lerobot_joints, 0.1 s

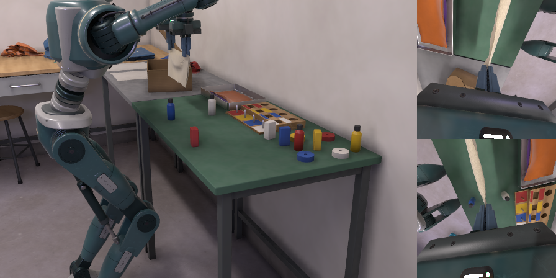R joints 115 21 -99 106 -68 84 -4, 383 -29 1016, 1 1 -100, 100 -7 1, 2. L joints 124 42 -112 114 113 -82 -27, 397 158 1015, 1 -1 -100, -100 5 -1, 2. Torso joints 351. Base. Camera -304 -1641 1305, 41 85 -34, 90 -44 -1
{"right_j1.pos": 114.7, "right_j2.pos": 21.5, "right_j3.pos": -99.1, "right_j4.pos": 106.3, "right_j5.pos": -68.4, "right_j6.pos": 83.7, "right_j7.pos": -4.4, "right_grip.pos": 2, "left_j1.pos": 124.0, "left_j2.pos": 42.1, "left_j3.pos": -111.9, "left_j4.pos": 114.3, "left_j5.pos": 113.0, "left_j6.pos": -81.7, "left_j7.pos": -27.3, "left_grip.pos": 2, "t1.pos": 351.5, "forward.pos": 0.0, "left.pos": 0.0, "turn_left.pos": 0.0}

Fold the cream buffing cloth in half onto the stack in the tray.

{"right_j1.pos": 114.2, "right_j2.pos": 22.2, "right_j3.pos": -99.9, "right_j4.pos": 103.4, "right_j5.pos": -70.9, "right_j6.pos": 84.0, "right_j7.pos": -7.8, "right_grip.pos": 4, "left_j1.pos": 122.6, "left_j2.pos": 39.2, "left_j3.pos": -111.4, "left_j4.pos": 110.0, "left_j5.pos": 110.5, "left_j6.pos": -80.7, "left_j7.pos": -28.2, "left_grip.pos": 0, "t1.pos": 351.5, "forward.pos": 0.1, "left.pos": 0.2, "turn_left.pos": 0.0}
